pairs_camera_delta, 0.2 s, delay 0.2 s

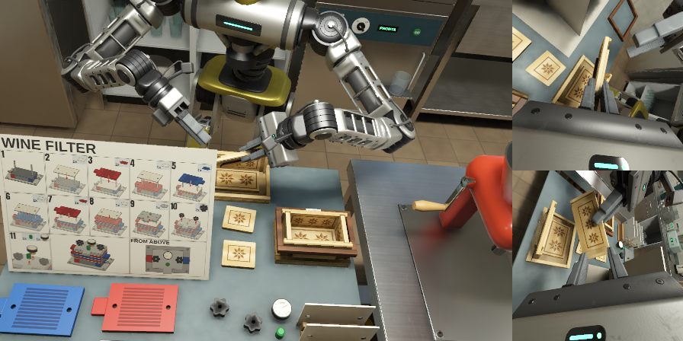R -120 -72 954, 68 71 21, 31 -1 -95, 36. L -22 -38 971, -71 28 64, -26 -96 13, 11. Base. Camera 883, 12 -64 -76

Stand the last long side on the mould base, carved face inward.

R: position x=-51 y=-26 z=-2 rotation rx=+10.6 ry=+10.5 rz=+6.0 grip=+1 | L: position x=-7 y=+17 z=+25 rotation rx=-14.5 ry=+8.7 rz=+3.9 grip=-11 | base forward=+0 left=+0 turn_left=+0.0
